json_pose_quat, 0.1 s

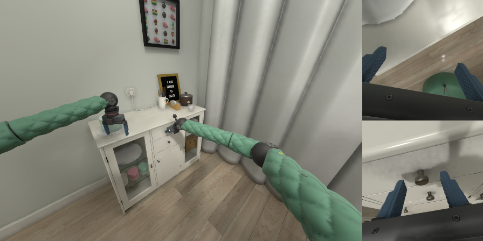R 1026 170 678, 56 56 -61, 70 -71 0, 55. L 766 447 799, 0 0 -100, 0 -100 0, 110. Camera 155 11 1193, 90 6 -43, 7 -100 0
{"right": {"position": [1.026, 0.170, 0.678], "rotation": [0.168, -0.830, -0.342, -0.408], "gripper": 0.055}, "left": {"position": [0.766, 0.447, 0.799], "rotation": [0.001, 1.000, 0.001, -0.001], "gripper": 0.110}}

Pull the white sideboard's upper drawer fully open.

{"right": {"position": [1.030, 0.174, 0.673], "rotation": [0.167, -0.830, -0.341, -0.409]}, "left": {"rotation": [0.000, 1.000, 0.001, -0.001]}}
